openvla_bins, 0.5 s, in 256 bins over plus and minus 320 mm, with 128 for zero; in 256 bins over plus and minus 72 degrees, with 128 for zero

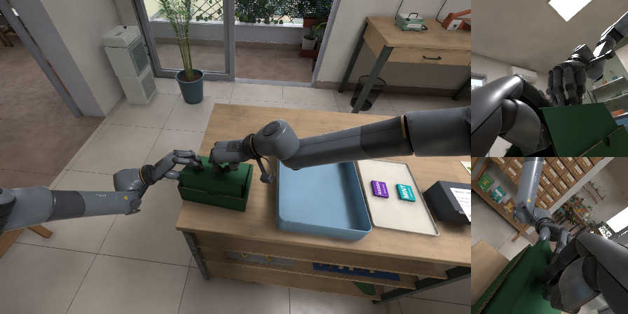R -45 40 647, -21 50 84, -96 -27 -8, 0, tips 14 39 121, 24 53 126, 6 52 126, -13 52 121. L -119 44 678, 92 22 33, -36 83 43, 8, tips 16 -37 123, 25 -62 125, 6 -61 123, -14 -60 121. Base. Head 0 49. Camera 1437, 0 -66 -75

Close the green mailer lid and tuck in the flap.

128 128 128 128 128 128 0 129 136 125 128 123 126 128 125 126 128 128 128 103 128 123 128 129 129 66 128 133 128 128 125 128 128 125 128 128 125 128 128 128 128 128 128
